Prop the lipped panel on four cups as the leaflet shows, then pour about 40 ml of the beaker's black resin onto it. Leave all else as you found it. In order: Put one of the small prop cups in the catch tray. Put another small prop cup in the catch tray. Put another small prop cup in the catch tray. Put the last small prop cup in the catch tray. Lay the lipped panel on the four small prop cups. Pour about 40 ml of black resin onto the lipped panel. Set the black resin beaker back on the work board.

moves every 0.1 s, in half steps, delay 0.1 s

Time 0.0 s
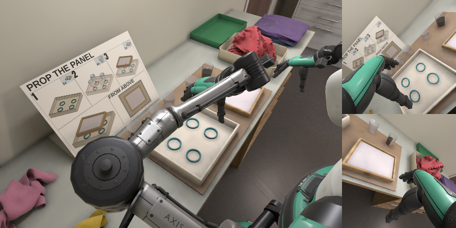C547 R622636421500600501437499577096t515488623i521606624m504606625r487607622l472604602e684629345 L529615362500600500563500422096t515512623i521394624m504394625r487393622l472396602e481574287

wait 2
Ri501500500r500489501l500498501
Ri502500500m501500500r500458494l502476507
Rm502500500r502437467l506446496
Rm502500500r503452448l507440467
Ri501500500l505464455
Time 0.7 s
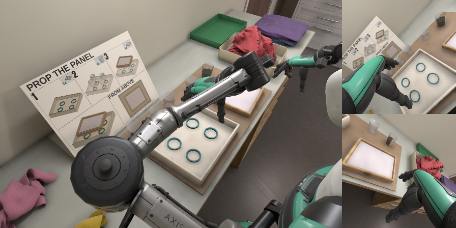C547 R622636421500600501437499577096t515488623i523606624m506606625r489542588l477547595e684629345 L529615362500600500563500422096t515512623i521394624m504394625r487393622l472396602e481574287

Rl501491467
Rl500501486
Ri500498501r500500495l500501495
R486498503500496500500t500506501i500491501m500494500l500501497 L485498497500502500500
R461498507500490500500t500511501i500486501m500488500 L461498493500506500500
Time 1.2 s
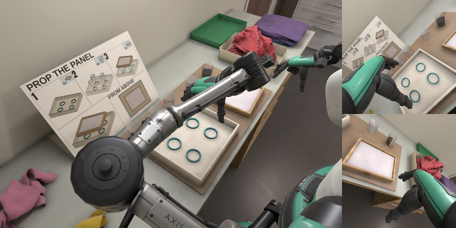C547 R621636422500600501436499577096t515489623i524601626m506605625r490540567l479539560e683628346 L529615362499600500563500422096t515512623i521394624m504394625r487393622l472396602e480574286

R433498512500484500500t500512501i500488500m500488500 L430498489500510500500
R410498518500478500500t500511500i500497500m500489500 L406498484500514500500
R398496522500474500500t500505500i500497500m500495500 L393498480501518498500
R393494521502474501500i500500499m501500500 L391498479501518498500e469516404
R411496517502478501500t500509501i500495500m500497500r500501499l501500499 L406496482500514500500e479510420
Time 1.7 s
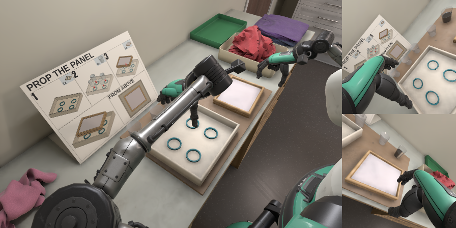C547 R599636426501600500422500563072t515503624i524590625m506591625r490540566l478539560e681615363 L506615358500600500552500415096t515512623i521394624m504394625r487393622l472396602e471579266

R435498514501484503500t500502500i500499500m500498500r500501500l501500500e492420548 L433496488502510501500e490506447
R453498512501488503500t500507500i500496501m500496500r500500499l500500499e492424536 L452498492502508501500
R462498510501490503500t500497500i500501500m500499500r500500501l500500501e485454529 L460498492500506500500
R462498510501490503500t500497500e470510526 L458498491500506500500
R443498512501486503500m500501500e442566531 L444498490500510500500
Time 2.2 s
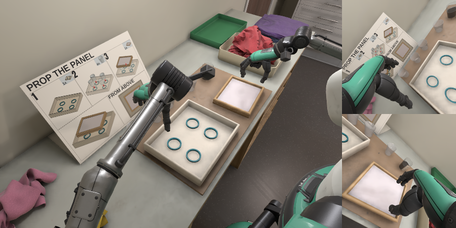C547 R586635429500600500416500554066t515507625i524588626m506588625r490540566l479539560e677602372 L492614355500600500545500411096t515512623i521394624m504394625r487393622l472396602e470580256

R417500516499480502500e408588542 L418500485500514500500
R397498519500474500500 L396496482500516500500
R389496521500472500500 L387496481500516500500
R392496520502474501500 L388498479500516500500
R393496519502474501500 L391496479502518501500
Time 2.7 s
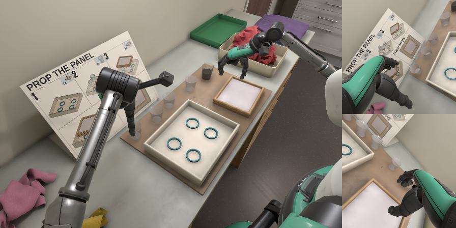C547 R561635433500600499406500534068t515505625i524589625m506588625r490540567l479539560e649617383 L467614351500600499533499406096t515512623i521394624m504394625r487393622l472396602e469584245

R396496521502474501500 L393496480502518501500
R395498523502472501500 L394496481500516500500e501500496
R397502524502474501500 L408498483500514500500
R400508521502476501500 L427498486502512501500
R421516516502480501500 L452498492502508501500
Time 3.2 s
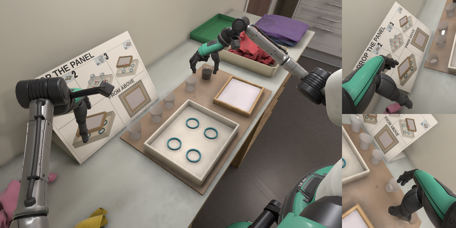C547 R534635439501600499401501511068t515505625i524589625m506588625r490540567l479539560e619613388 L442613346500600500519500402096t515512623i521394624m504394625r487393622l472396602e469585244

R449524511502488501500 L479498495
R475524507502494501500
hold
R502504501
hold
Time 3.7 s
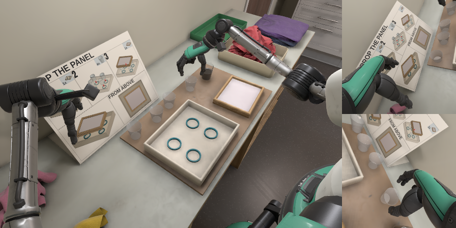C547 R527639440501600500400501505068t515505625i524589625m506588625r490540567l479539560e610610387 L440613346500600500518500402096t515512623i521394624m504394625r487393622l472396602e469585245

hold
R499518502
R499534502499502502500 L500500500
R499544502
R502542501
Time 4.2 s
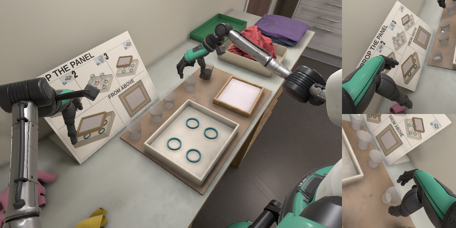C547 R527645440500600500400500506068t515505625i524589625m506588625r490540567l479539560e611613386 L439613346500600500518500402096t515512623i521394624m504394625r487393622l472396602e469585245

R502538501
R501534498
R500520500
hold
hold
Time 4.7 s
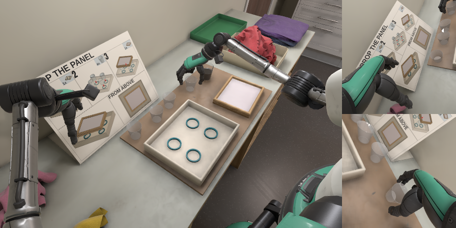C547 R527651441500600500400500506068t515505625i524589625m506588625r490540567l479539560e611615385 L439613346500600500518500402096t515512623i521394624m504394625r487393622l472396602e469585245

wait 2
Rt500502500i500498500m500497500
Rt500507500i500492500m500492500
Rt500511500i500488500m500488500
Rt500510500i500494500m500495500
Rt500503500i500495500m500495500
Rt500502500
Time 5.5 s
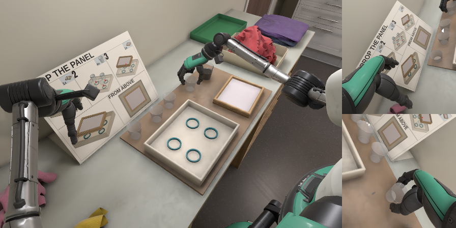C547 R527651441500600500400500506047t515516625i524578626m506578625r490540567l479539560e611615385 L439613346500600500518500402096t515512623i521394624m504394625r487393622l472396602e469585245

Rt500502499m500497499r500500499l500500499
Rt500501500m500499500
Rt500504500i500497500m500498500
Rt500510499i500495499m500495499r500500498l500500498
R501496498t501512498i499494499m500494498r500500497l501500497
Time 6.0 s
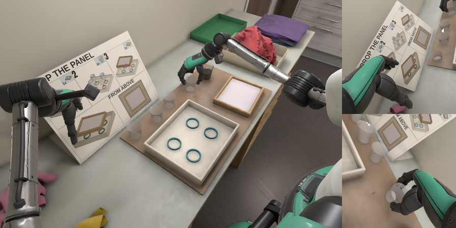C547 R527651441500600500400500506043t515517625i524576626m506575625r490540566l479539559e611615385 L439613346500600500518500402096t515512623i521394624m504394625r487393622l472396602e469585245

R501474498t501508499i499496499m500496499r500500497
R500452493t500506499i500496500r500500497l501501498
R499432473t500504500i500497500m500497500r500500497l500500498
R498428446t500503500m500498500l500500498
R498444418t500503500i500498500r499501499l500500499
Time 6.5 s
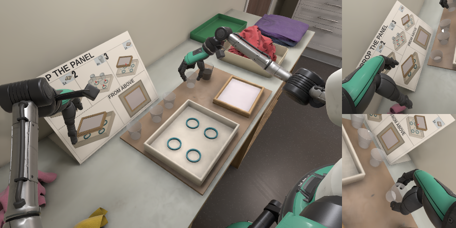C547 R527641437500600500400500506042t515518625i524575626m506574625r490540561l479540555e614614386 L439613346500600500518500402096t515512623i521394624m504394625r487393622l472396602e469585245

R498470400t500503500i500499500m500499500r499501501l500500501e543524498
R496490388t500502500
R496498388r500500502l500500502
R496500388r500500502
R496504388l500500502
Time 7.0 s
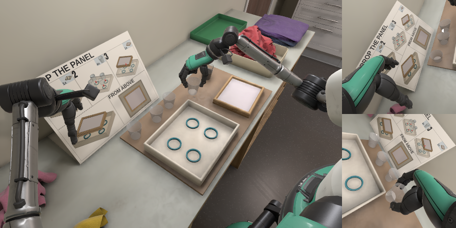C547 R526635411499600501400499506043t515517625i524575626m506575625r490541562l478540556e623621385 L439613346500600500518500402096t515512623i521394624m504394625r487393622l472396602e469585245

R497512391r500500501
R497522401r500500501
R499532431
R499538463m500499500r500500501
R499526487t501502500
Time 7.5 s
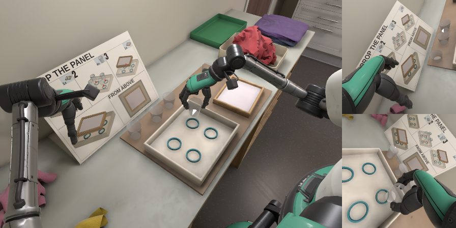C547 R526641388500600500400500506043t515517625i524575626m506575626r490541564l478540558e627628381 L439613346500600500518500402096t515512623i521394624m504394625r487393622l472396602e469585245

R499512497
hold
Rl501499501
R501500498
R498512499
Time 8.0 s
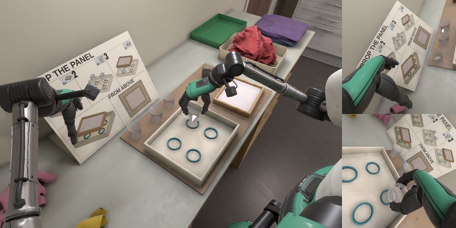C547 R526643387500600500400500505043t516516625i524575626m506575626r490541565l479539559e627628381 L439613346500600500518500402096t515512623i521394624m504394625r487393622l472396602e469585245

R498524499501500498500
R498526499
R498520499
R500514500
R501512498
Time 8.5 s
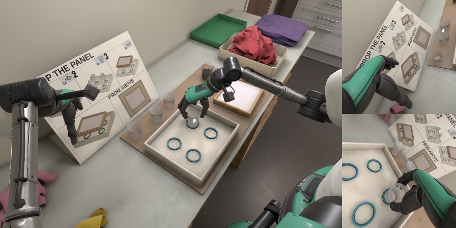C547 R525649387501600500400501505043t516516625i524575626m506575626r490541565l479539559e627630380 L439613346500600500518500402096t515512623i521394624m504394625r487393622l472396602e469585245

R501508498
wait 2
Rt500502500i500499500
Rt500501500i500499500m500499500
Rt500499500i500501500m500501500
Ri500502500m500502500
Rt500498500i500502500m500503500
Rt500497500i500503500m500503500
Rt500494500i500507500m500507500r500500501
Rt500490500i500511500m500511500
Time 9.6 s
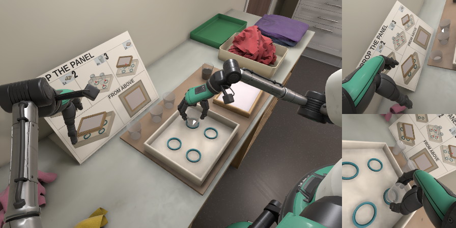C547 R525650387500600500400500505050t515513625i524578626m506578626r490541565l479539559e628630379 L439613346500600500518500402096t515512623i521394624m504394625r487393622l472396602e469585245

Rt500493500l500500501
Rt500496499
R500494500
R500472500
R497446505
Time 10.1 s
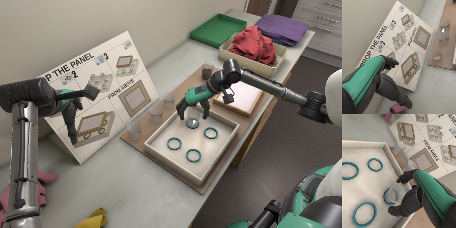C547 R525649387501600500400501505068t515505624i524588626m506588626r490541566l479539560e627630380 L439613346500600500518500402096t515512623i521394624m504394625r487393622l472396602e469585245

R480428522
R461426543
R442450567
R430480581
R424502586
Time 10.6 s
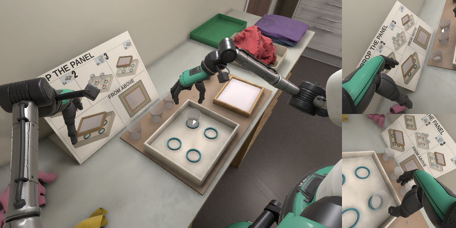C547 R516634397501600500400501505068t515505624i524588626m506588626r490541566l479539560e612620383 L439613346500600500518500402096t515512623i521394624m504394625r487393622l472396602e469585245

R430510581
R449522560501500503500
R471530536
R489524516503500502500
R497510505
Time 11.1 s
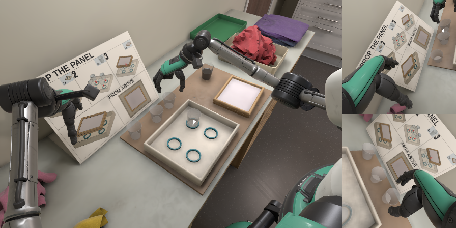C547 R503639412501600499400501505068t515505624i524588626m506588626r490541566l479539560e600615381 L439613346500600500518500402096t515512623i521394624m504394625r487393622l472396602e469585245

hold
hold
R502518501
R501534503
R502544501
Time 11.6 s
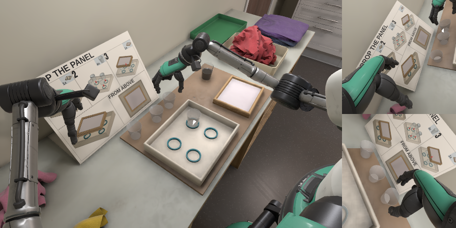C547 R503641413500600500400500505068t515505624i524588626m506588626r490541566l479539560e601617381 L439613346500600500518500402096t515512623i521394624m504394625r487393622l472396602e469585245

R500540500
R500538500
R500532500
R500520500
hold
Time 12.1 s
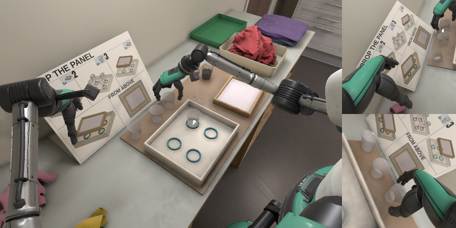C547 R503651413500600500400500505068t515505624i524588626m506588626r490541566l479539560e601620380 L439613346500600500518500402096t515512623i521394624m504394625r487393622l472396602e469585245

hold
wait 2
Rt500504500i500499499m500497499
Rt500510500i500493499m500492499
Rt500512500i500488500m500488500
Rt500505500i500498500m500498500
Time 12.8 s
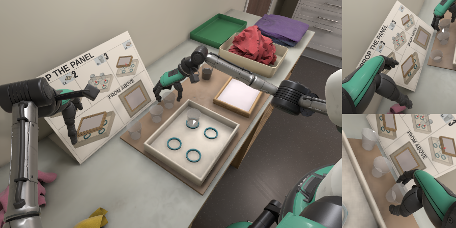C547 R503652413500600500400500505052t515514624i524581625m506580625r490541566l479539560e601620380 L439613346500600500518500402096t515512623i521394624m504394625r487393622l472396602e469585245

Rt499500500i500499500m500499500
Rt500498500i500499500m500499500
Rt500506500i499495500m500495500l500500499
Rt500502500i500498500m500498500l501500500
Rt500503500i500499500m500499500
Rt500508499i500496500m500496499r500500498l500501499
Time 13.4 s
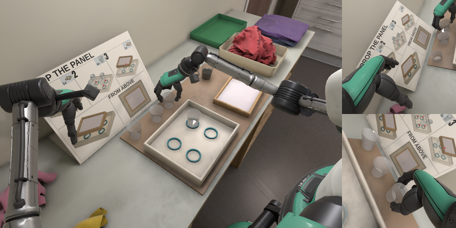C547 R503652413500600500400500505046t515517624i524578625m506577625r490541566l479539559e601620380 L439613346500600500518500402096t515512623i521394624m504394625r487393622l472396602e469585245

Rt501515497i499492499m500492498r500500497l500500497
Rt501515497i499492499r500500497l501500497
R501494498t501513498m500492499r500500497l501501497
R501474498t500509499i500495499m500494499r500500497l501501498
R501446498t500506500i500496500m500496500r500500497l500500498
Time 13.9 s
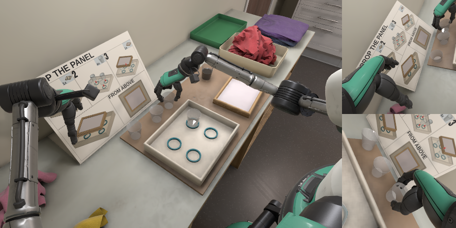C547 R503651413500600500400500505040t515520624i523575625m507575625r490541562l479540556e601620380 L439613346500600500518500402096t515512623i521394624m504394625r487393622l472396602e469585245

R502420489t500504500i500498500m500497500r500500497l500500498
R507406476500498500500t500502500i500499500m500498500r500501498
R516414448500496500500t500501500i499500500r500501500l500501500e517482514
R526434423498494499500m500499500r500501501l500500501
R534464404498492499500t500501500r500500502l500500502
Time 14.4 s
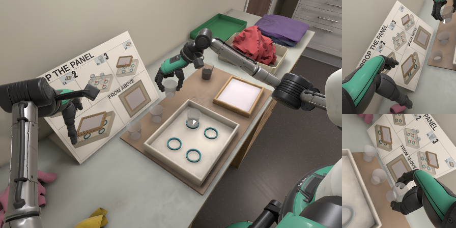C547 R505631406499600501400499503041t515519625i523575625m507575626r490541559l479540554e604615383 L439613346500600500518500402096t515512623i521394624m504394625r487393622l472396602e469585245

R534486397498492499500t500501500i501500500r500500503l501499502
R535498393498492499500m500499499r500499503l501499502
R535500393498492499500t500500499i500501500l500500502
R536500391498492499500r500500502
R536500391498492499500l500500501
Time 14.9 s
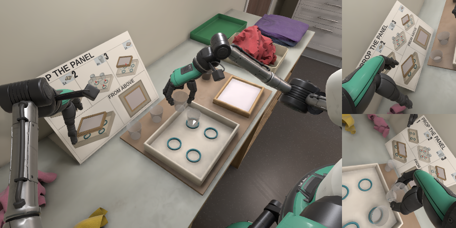C547 R514628379499600501400499497043t515518624i524576625m507575625r490540563l479540557e612622382 L439613346500600500518500402096t515512623i521394624m504394625r487393622l472396602e469585245

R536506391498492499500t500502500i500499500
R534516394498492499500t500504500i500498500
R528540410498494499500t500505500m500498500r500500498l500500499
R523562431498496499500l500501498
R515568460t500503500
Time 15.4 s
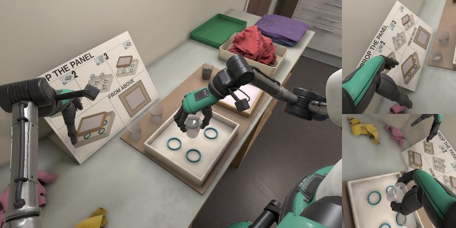C547 R522633354499600500400499491042t515519624i524575625m507576625r490541563l478540557e616630378 L439613346500600500518500402096t515512623i521394624m504394625r487393622l472396602e469585245

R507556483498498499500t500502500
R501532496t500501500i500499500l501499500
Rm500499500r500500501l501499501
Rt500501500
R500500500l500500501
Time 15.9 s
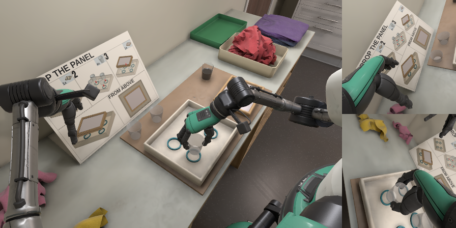C547 R524643351500600500400500490042t515518624i524575626m507575625r491541562l479539556e619633376 L439613346500600500518500402096t515512623i521394624m504394625r487393622l472396602e469585245

R500502500r500500501l500500501
R502516501502500501500i500500499l500500501
R503528499502500504500r500500501l500500501
R503530499502500504500
R501524498502500504500i500500501
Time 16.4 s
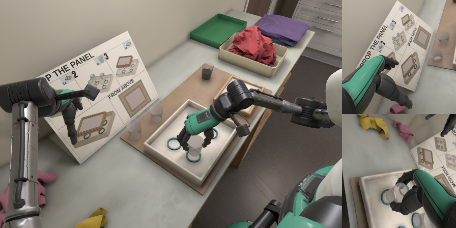C547 R524647351498600501401498490043t515518624i524575625m507576625r491541564l479539558e622635375 L439613346500600500518500402096t515512623i521394624m504394625r487393622l472396602e469585245

R500520500
R500516500
R500510500t500501500r500500501
hold
hold
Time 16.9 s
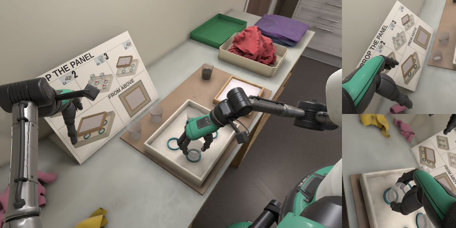C547 R524651351497600501401497490043t515517625i524575626m507576626r491541565l479539558e624636374 L439613346500600500518500402096t515512623i521394624m504394625r487393622l472396602e469585245

hold
Rt500501500m500499500
Rt500501500m500499500
Rt500499500i500501500m500501500
Rt500498500i500502500m500502500
Rt500497500i500503500m500503500
Rt500496500i500505500m500504500
Rt500492500i500509500m500508500l500500501
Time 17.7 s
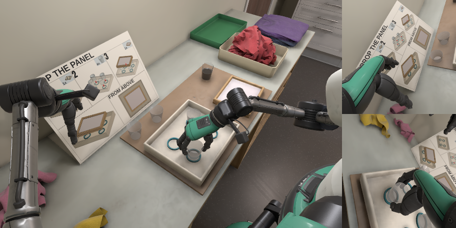C547 R524651351497600501401497490049t515514625i524579626m507579626r491541565l479539558e624636374 L439613346500600500518500402096t515512623i521394624m504394625r487393622l472396602e469585245

Rt500491500i500510500m500510500r500500501
hold
hold
hold
hold
R500486500
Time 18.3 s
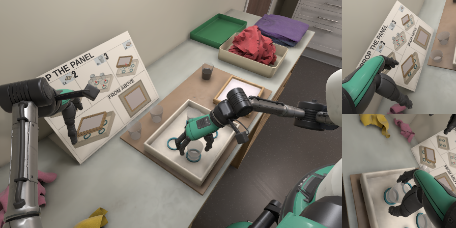C547 R524651351497600501401497490068t515506625i524589626m507589626r491541566l478539559e624636374 L439613346500600500518500402096t515512623i521394624m504394625r487393622l472396602e469585245

R499460502
R485438507
R462424517500504500500
R435434528498506499500
R414456538499508497500
